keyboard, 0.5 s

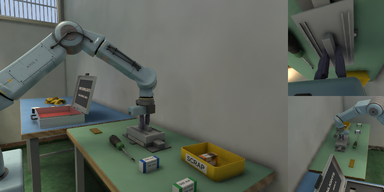R 11 213 751, 0 100 -1, 83 0 56, 13. Base. Camera 278, 0 12 99, 100 -1 0

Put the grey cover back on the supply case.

> f2 s1 z14
